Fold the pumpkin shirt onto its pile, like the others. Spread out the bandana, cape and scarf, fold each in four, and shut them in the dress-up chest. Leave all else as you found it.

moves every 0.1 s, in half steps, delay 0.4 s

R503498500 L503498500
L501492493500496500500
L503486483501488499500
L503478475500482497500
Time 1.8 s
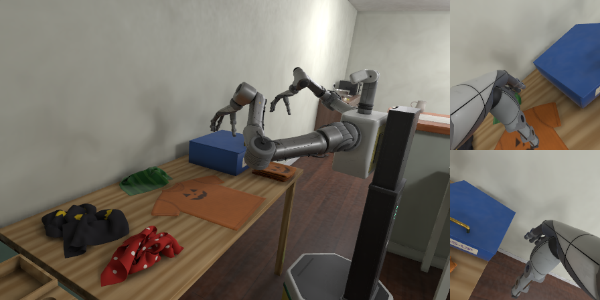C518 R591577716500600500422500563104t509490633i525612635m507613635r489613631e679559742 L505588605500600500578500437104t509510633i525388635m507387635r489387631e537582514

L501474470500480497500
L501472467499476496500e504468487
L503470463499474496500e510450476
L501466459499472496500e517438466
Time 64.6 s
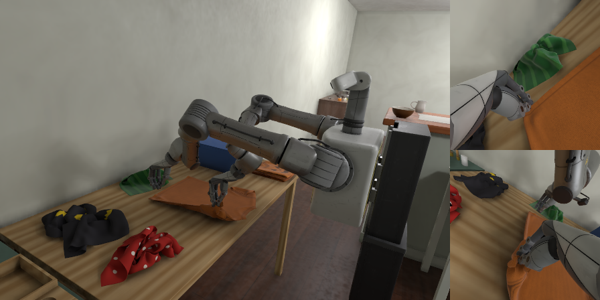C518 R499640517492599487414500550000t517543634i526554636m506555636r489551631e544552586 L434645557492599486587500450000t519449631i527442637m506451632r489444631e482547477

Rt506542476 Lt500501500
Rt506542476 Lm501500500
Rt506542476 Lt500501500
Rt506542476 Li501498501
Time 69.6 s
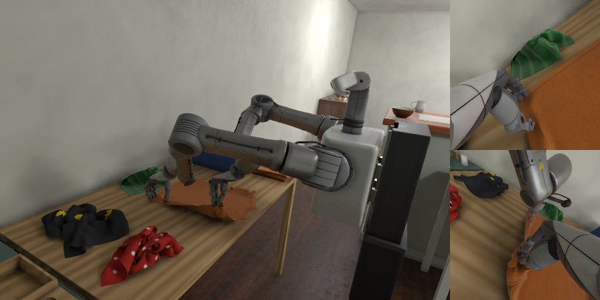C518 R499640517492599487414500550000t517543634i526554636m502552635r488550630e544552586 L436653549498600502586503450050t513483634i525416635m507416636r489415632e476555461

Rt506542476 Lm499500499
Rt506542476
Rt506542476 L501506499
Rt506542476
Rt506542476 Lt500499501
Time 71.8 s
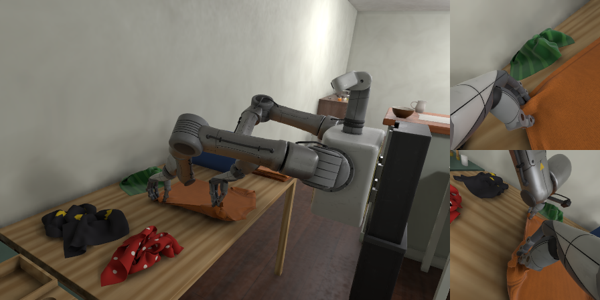C518 R499640517492599487414500550000t517543634i526554636m502552635r488550630e544552586 L436654549498600502586502450030t514476635i525430636m507431635r489433632e476555461

Rt506542476 Lt501494500i500507500m500505500r500506500
Rt506542476 Lt501493500i500507500m500505500
Rt506542476 Lt501492500i500507499m500505500r500505500
Rt506542476 Lt501496499i499506498m500505500
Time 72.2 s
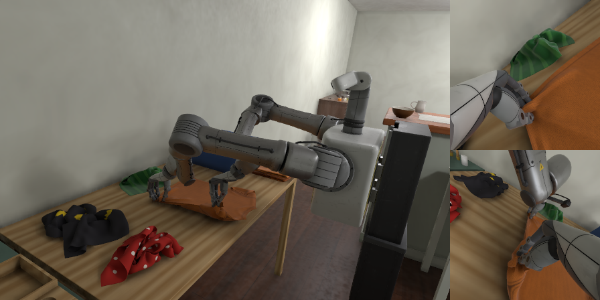C518 R499640517492599487414500550000t517543634i526554636m502552635r488550630e544552586 L436654549498600502586503450018t515471634i525437636m507437635r489441632e476556461

Rt506542476 L501506499m500505500
Rt506542476 Lt501490498i499503499m500501499
Rt506542476 L501504499t503473492i497511496m499504497
Rt506542476 Lt505459483i495519491m499508495
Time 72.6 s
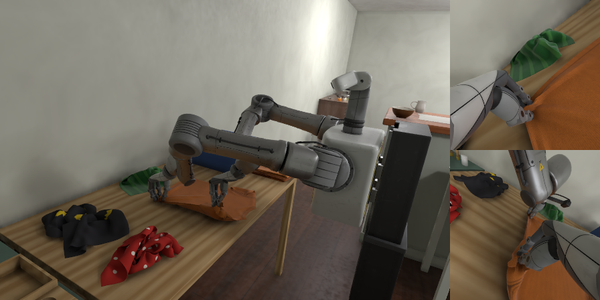C518 R499640517492599487414500550000t517543634i526554636m502552635r488550630e544552586 L436653549498600502586503450007t515468635i525445636m507443635r489447632e476556461

Rt506542476 Lt506455477i494523488m499512494
Rt506542476 L501506499t506455476m499512493
Rt506542476 Lt506455476i494523487m498513493
Rt506542476 Lt506455476i493524487
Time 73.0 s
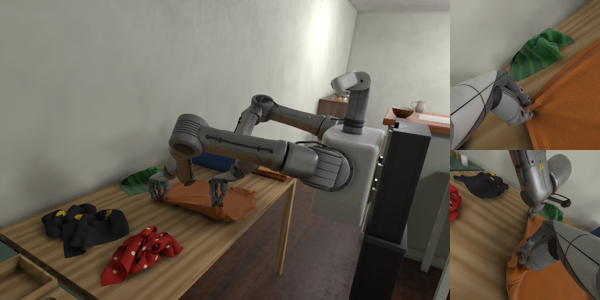C518 R499640517492599487414500550000t517543634i526554636m502553635r488550630e544552586 L436654549498600502586503450002t516465635i525448635m507446635r489449632e476556461

Rt506542476 Lt506455476
Rt506542476 Lt506456477
Rt506542476 Lt506456477i492524487
Rt506542476 Lt506456477
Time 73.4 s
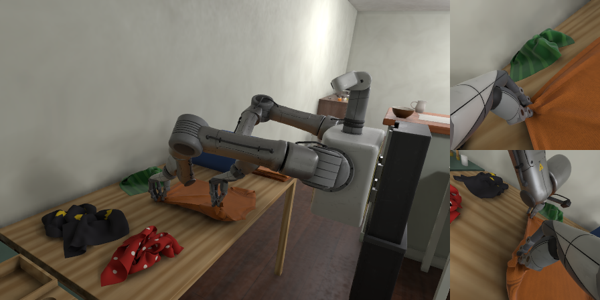C518 R499640517492599487414500550000t517543634i526554636m502553635r488550630e544552586 L436654549498600502586503450000t516463635i524448635m507445635r489449632e476556461

Rt506542476 Lt506456477
Rt506542476 Lt506456477
Rt506542476 Lt506456477
Rt506542476 L500506500t506456477
Rt506542476 Lt506456477
Rt506542476 Lt506456477
Rt506542476 Lt506456477
Rt506542476 Lt506456477
Rt506542476 Lt506456477
Rt506542476 Lt506456477
Rt506542476 Lt506456477
Rt506542476 Lt506456477
Rt506542476 Lt506456477
Rt506542476 Lt506456477
Rt506542476 Lt506456477
Rt506542476 Lt506456477
Rt506542476 Lt506456477
Rt506542476 Lt506456477
Rt506542476 L503502500499500501500t506456477
Rt506542476 L501496501496500501500t506456477
Rt506542476 L501486504493500501500t506456477
Rt506542476 L503476508492500503500t506457477
Rt506542476 L509466514490500504500t506457477
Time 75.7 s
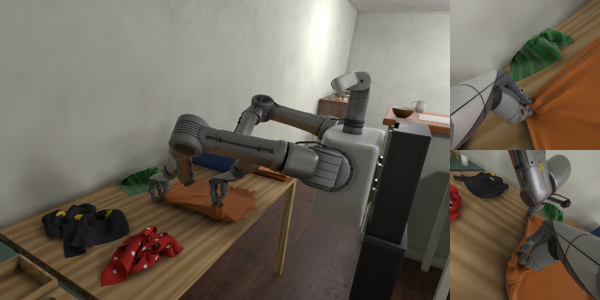C518 R499640517492599487414500550000t517543634i526554636m502553635r488550630e544552586 L436654549498600502586503450000t517461634i526448635m502448634r489451631e476556461

R501498504t506542476 L513466518487500504500t506457477
R499498510t506542476 L514466523486500506500t506457477
R499496516t506542476 L519472527487500507500t506457477
R502494521499500501500t506542476 L520478531490500507500t506457477e520482551
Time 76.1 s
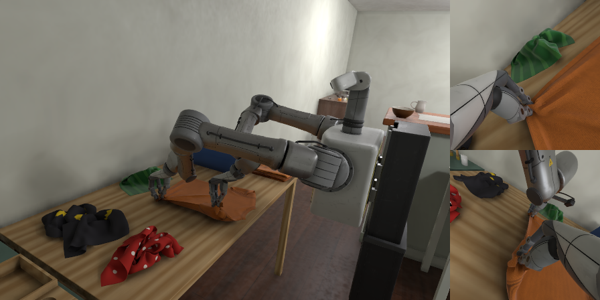C518 R499640517492599487414500550000t517543634i526554636m502552635r488550630e544552586 L436651550497600497586501450000t517461634i526447635m502448634r489451631e477553463

R506490525496500501500t506542476 L520484531490500507500t506457477
R514488531493500504500t506542476 L519486527492500506500t506457477
R520484537493500504500t506542476 L519490524493500504500t506457477
R523486539493500504500t506542476 L517492523493500504500t506457477
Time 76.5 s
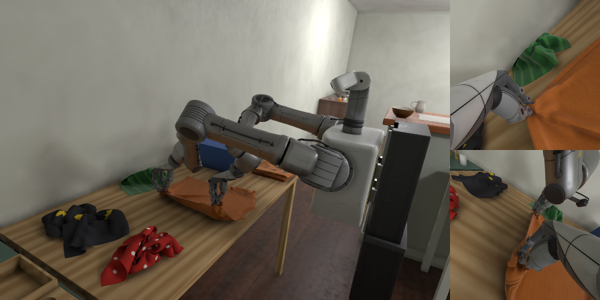C518 R498639519492599487413500550000t517543634i526554636m502552635r488550630e545552587 L439645554493599488586500450000t517461634i526447635m502448634r489451631e480547471

R523490539493500504500t506542476 L517494523492500506500t506457477
R524494538493500504500t506542476 L516496524492500506500t506457477
R523500537493500504500t506542476 L517502525493500504500t506457477
R523504537493500504500t506542476 L517504523493500504500t506457477
